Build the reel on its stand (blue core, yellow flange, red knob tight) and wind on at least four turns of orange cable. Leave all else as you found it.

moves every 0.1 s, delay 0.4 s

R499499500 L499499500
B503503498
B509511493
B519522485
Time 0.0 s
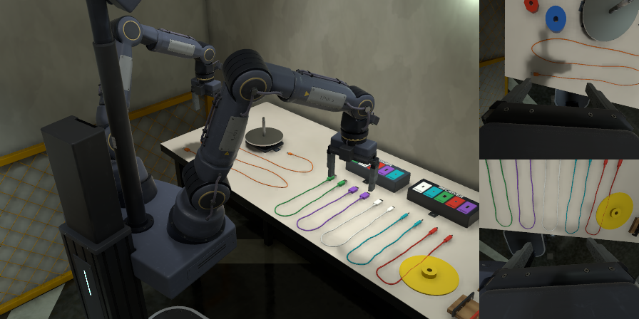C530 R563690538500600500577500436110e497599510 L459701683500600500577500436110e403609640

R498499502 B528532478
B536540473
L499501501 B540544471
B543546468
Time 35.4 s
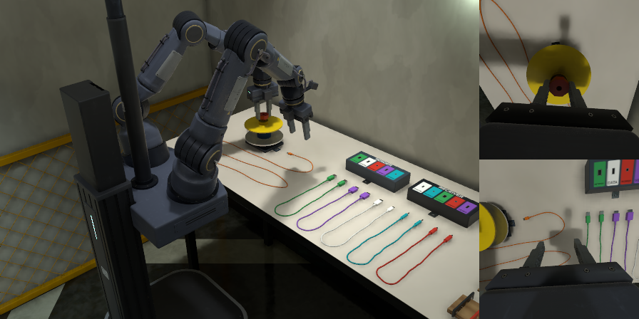C530 R540705639516598513564500423059e497601577 L510714695500600500594500534037e451615663

L498499500500562501500
L498499500500562501500
L497499500500564500500
L497499500500562500500
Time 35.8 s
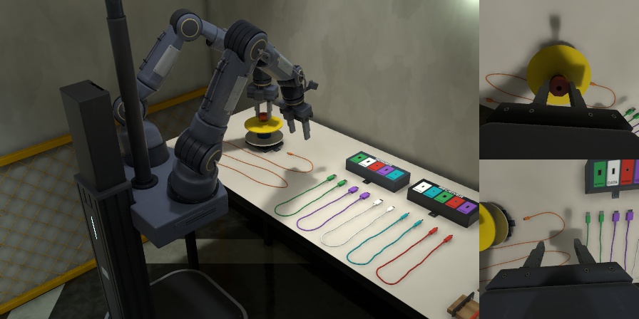C530 R540705639516598513564500423059e497601577 L510714695500600500585500448037e447614671

L497499500500561501500
L497499500500561501500
L497499500500563501500
L497499500500563501500
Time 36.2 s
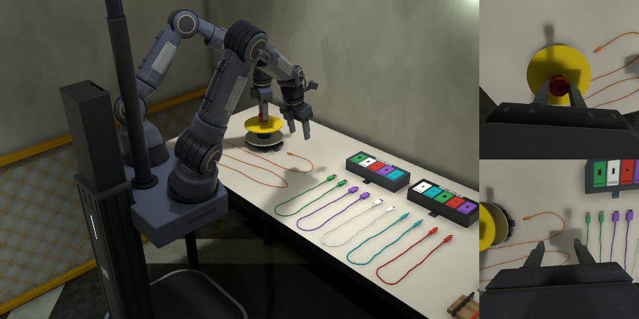C530 R540705639516598513564500423059e497601577 L511714695501600500511500401037e444615680

L497499500500562500500
L497499500500563500500e497507513
L498499501500562501500
L498499501500562500500
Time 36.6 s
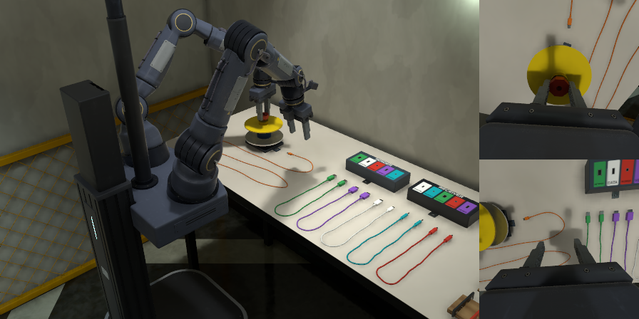C530 R540705639516598513564500423059e496601577 L511714695500600500430500428037e442617687

L498499501500563500500
L498499501500562500500
L498499501500563500500
L498499501500563500500
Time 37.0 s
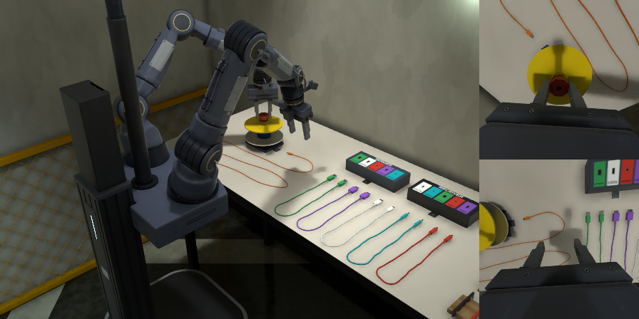C530 R540705639516598513564500423059e496602577 L510714695500600500400500510037e440620693

L498499500500558500512
L498499500500538500500
hold
hold
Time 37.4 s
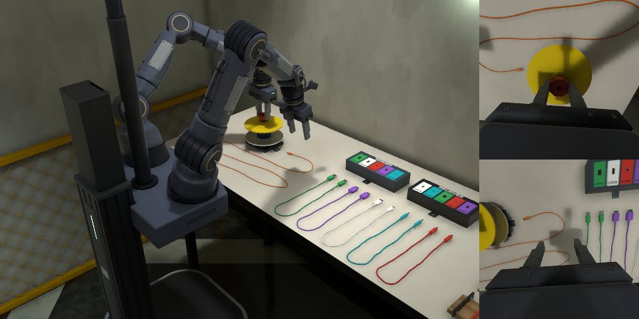C530 R540705639516598513564500423059e496602577 L510714695500600500446500584037e438624699

L499499500500500500500
hold
L499500499500496500500
L499500499500475500500
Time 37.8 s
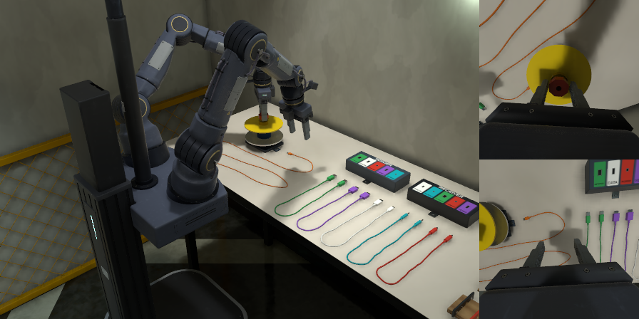C530 R540705639516598513564500423059e496602577 L510714695500600500488500599048e437627703

L499500499500452500500
L499499499500439500500
L499499500501437500500
L499499500501437500500
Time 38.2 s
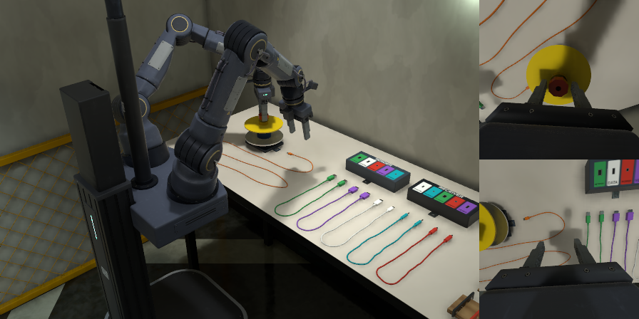C530 R540705639516598513564500423059e497602577 L510714696500600500483500598049e437627703

L499499499500437500500
L499499499500438500500
L499499500500437500500
L500499500500438500500
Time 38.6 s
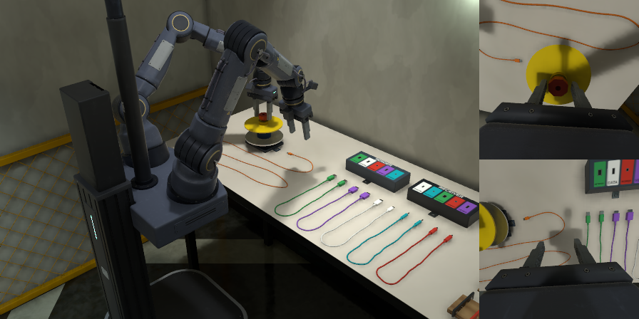C530 R540705639516598513564500423059e497602577 L510714696500600500414500552049e439623698

L499499500500437500500
L499499499501438500500
L499499499501437500500
L499499499500439500500
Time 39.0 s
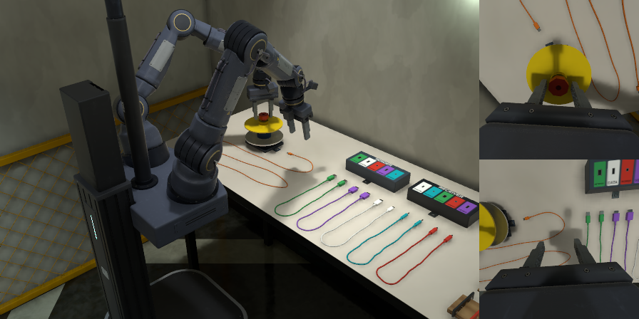C530 R540705639516598513564500423059e497602577 L510714696500600500406500465049e440620692

L499500500500437500500
L499500500500437500500
L499499500500437500500
L499499500500439500500
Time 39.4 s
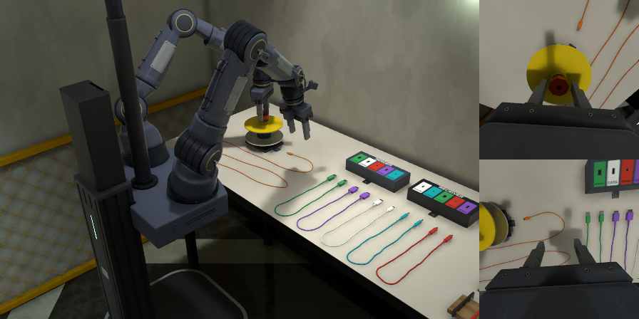C530 R540705639516598513564500423059e497602577 L510714695500600500468500405049e443617685

L499499500500437500500
L499500500500438500500
L499499499500438500500
L499499499500438500500
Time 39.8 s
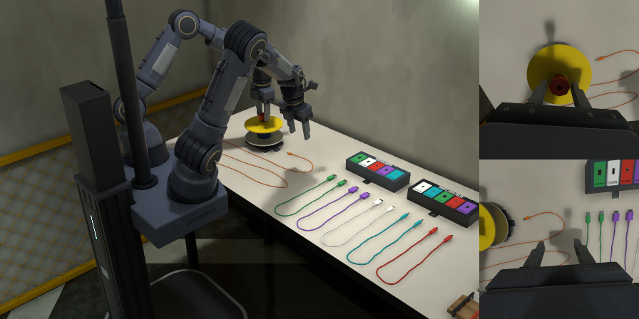C530 R540705639516598513564500423059e497602577 L510714695500600500555500416049e445615678

L499499500500438500500
L499500500501437500500
L499499500501438500500e511504476
L498500499500437500500
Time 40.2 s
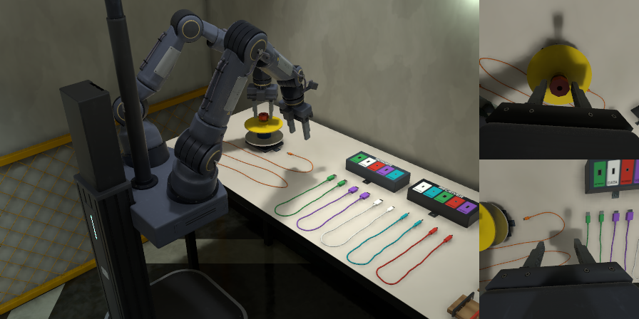C530 R540705639516598513564500423059e497602577 L510714695500600500599500490049e448615670

L499499500500438500500
L499500500500438500500
L499499500500442500460
L498499500500463500460
